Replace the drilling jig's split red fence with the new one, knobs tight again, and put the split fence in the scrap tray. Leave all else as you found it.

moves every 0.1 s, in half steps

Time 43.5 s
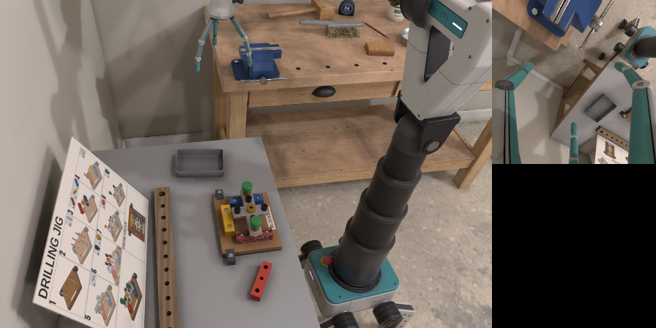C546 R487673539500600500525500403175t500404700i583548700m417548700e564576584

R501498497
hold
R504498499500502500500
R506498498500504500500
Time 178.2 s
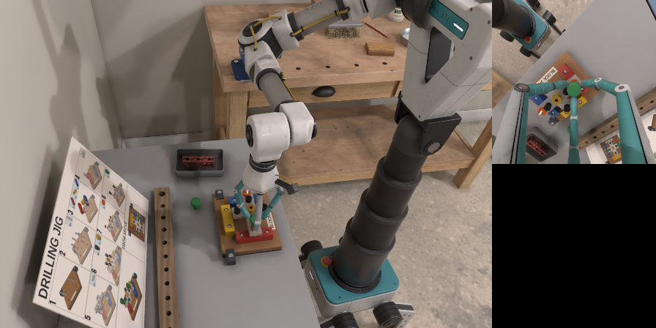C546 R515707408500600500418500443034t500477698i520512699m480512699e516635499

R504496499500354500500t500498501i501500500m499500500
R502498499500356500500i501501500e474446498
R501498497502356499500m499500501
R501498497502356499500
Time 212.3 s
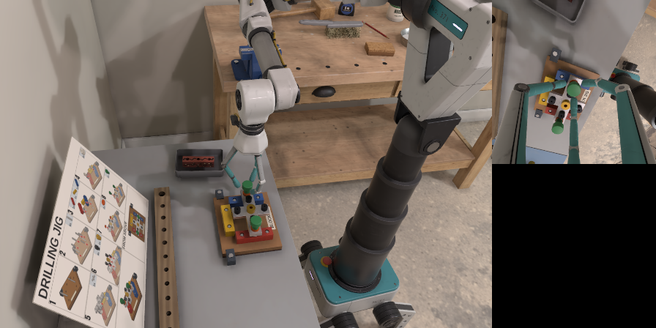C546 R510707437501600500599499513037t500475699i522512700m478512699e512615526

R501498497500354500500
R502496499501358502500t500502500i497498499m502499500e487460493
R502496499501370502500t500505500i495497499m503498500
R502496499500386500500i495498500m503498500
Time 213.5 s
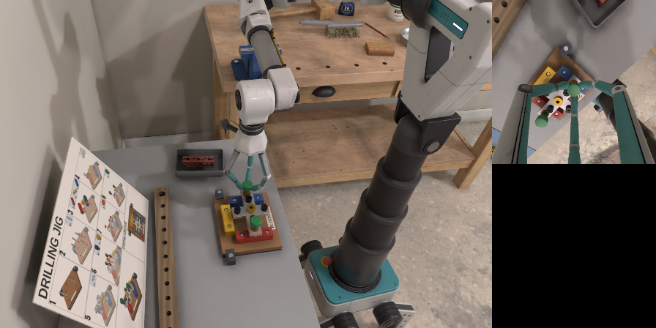C546 R510707437501600500596499528022t500483698i515509699m485510699e511612525

R504498499500646500500t500522492i471484487m525482488
R504498499500646500500m525481488
R503498497500646500500i471485487
R501498497500644500500
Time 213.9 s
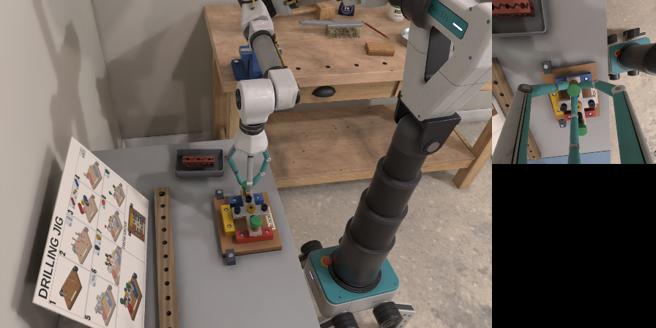C546 R510707437501600499582499442023t500483698i515509699m485510699e514619527

R501498497500644500500e517534507
R501498497500646500500
R501498497502646499500
R501498497502646499500t500521493m524481488
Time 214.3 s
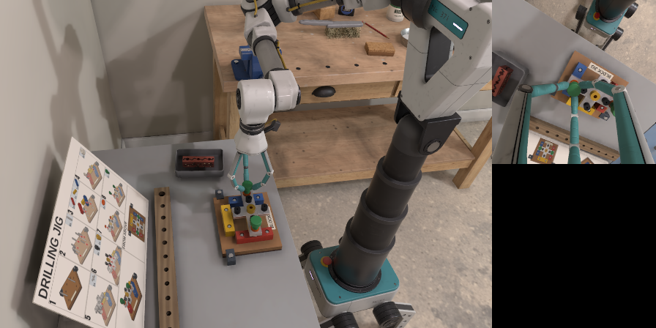C546 R510707437501600499506499400023t500483698i515509699m485510699e517626528

R501498497500644500500
R502498499501644502500e522536504
R502498499501646502500
R502498499500646500500t500518494i475488490m520483491
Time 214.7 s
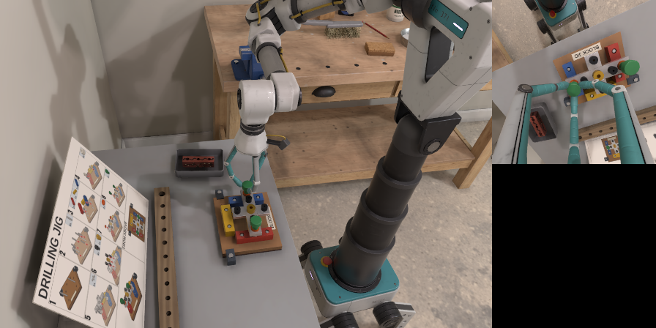C546 R510707437500600500426499433023t500482699i515509699m485510699e521633528

R502498499500646500500t500514496i479490492m515485493
R502498499500646500500e526542496
R502498499502646499500t500516495i478489491m517485492
R502498499500644500500
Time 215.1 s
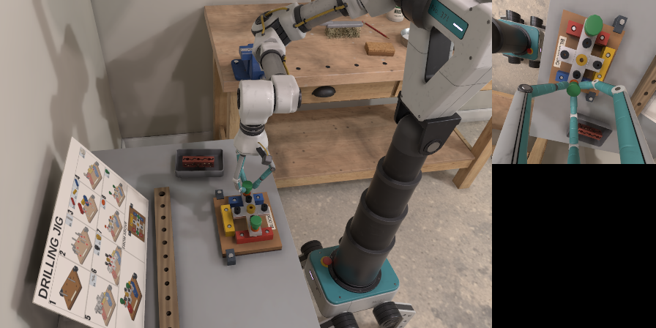C546 R510707437500600500401500517023t500482699i515509699m484509699e526641526

R503498501500644500500t500515495i481490492m516486493
R504498501500636500500e532544490
R504498499502596499500t500516495i479489492m517486492
R504498499503548501500t500519494i476488490m520484491
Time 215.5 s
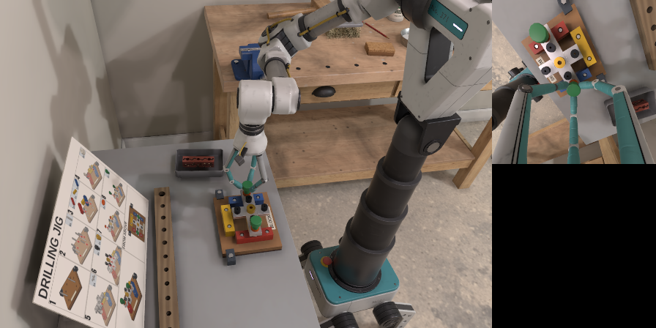C546 R509707437500600500438500578023t500482699i515509699m484509699e531649524

Rt500521493i473486488m523482489
Rt500522492i472485487m525482488
R504498499500500500500i473485488m524482488
Rt500516495i479489492m518486492
R504498499500496500500t500505499i493496498m506495498
R504498499500486500500t500499500i501500500m499500500
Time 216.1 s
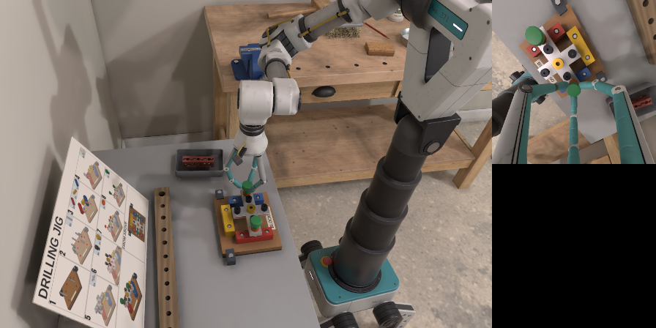C546 R509707437500600500440500580023t500482699i515509699m483509699e531650524

R504498499500446500500t500499500i501501500m499501500
R504498499500400500500t500498500i501501500m499501500
R502498499500370500500t500498500i501500500m498501500e468450518
R502498499500358500500t500497500i503500500m497502500
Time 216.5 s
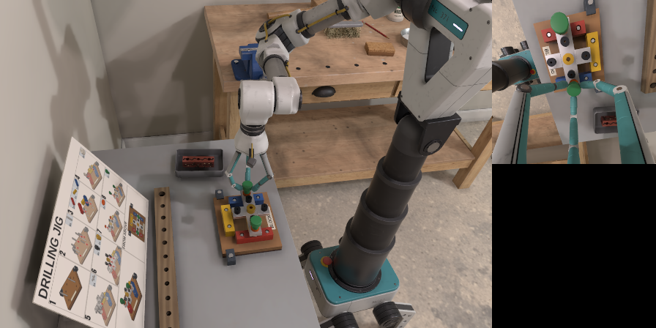C546 R510707437500600500409499542029t500479699i517511699m482510699e528645525

R502498499500356500500m498501500
R504498499500356500500i503501500
R502498499500356500500t500499500i502501500m500501500e473450513
R501498497500354500500t500499500i502501500m499501500
